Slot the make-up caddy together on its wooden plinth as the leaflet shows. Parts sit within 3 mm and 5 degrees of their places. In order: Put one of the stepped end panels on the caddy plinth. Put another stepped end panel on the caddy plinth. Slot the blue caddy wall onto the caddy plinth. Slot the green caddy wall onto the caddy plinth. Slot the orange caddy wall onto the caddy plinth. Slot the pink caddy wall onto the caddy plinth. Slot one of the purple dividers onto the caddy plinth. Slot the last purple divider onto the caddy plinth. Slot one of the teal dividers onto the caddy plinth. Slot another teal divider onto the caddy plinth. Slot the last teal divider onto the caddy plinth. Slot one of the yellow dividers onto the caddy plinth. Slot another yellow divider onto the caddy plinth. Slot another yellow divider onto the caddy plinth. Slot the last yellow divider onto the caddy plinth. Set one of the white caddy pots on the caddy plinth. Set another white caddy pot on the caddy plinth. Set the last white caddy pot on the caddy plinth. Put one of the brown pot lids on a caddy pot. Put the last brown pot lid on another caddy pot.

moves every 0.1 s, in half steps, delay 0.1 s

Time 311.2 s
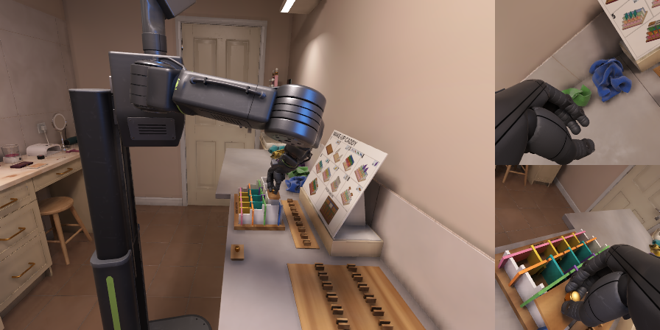C518 R531583447500600499458500591008t513529605i520550605m506551605r492536547l482535543e526511361 L500543547500600500403500477013t513474605i520448605m505448605r491466555l482468550e404491558

R500518547
R500516520
R498508505
hold
hold
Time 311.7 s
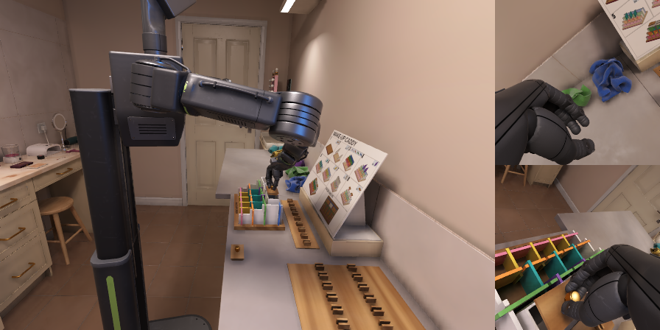C518 R531586458500600500456500590008t513529605i520550605m506551605r492536547l482535543e529514371 L500543547500600500403500477013t513474605i520448605m505448605r491466555l482468550e404490558

hold
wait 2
R500500496
hold
hold
R498498496
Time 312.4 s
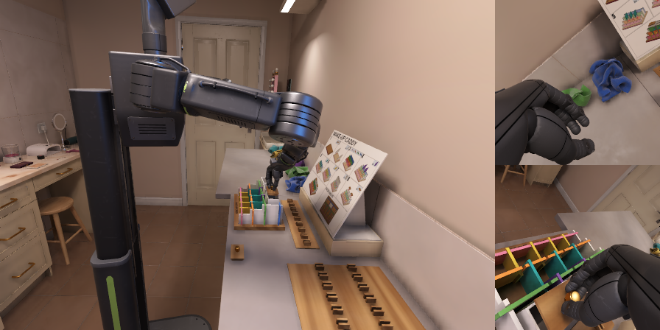C518 R532586458500600500456500590008t513529605i520550605m506551605r492536547l482535543e529514371 L500543547500600500403500477013t513474605i520448605m505448605r491466555l482468550e404490558

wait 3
R498500496502498499500
R498502496
R497504495502496499500
R497504495502496499500
R498504496504494498500
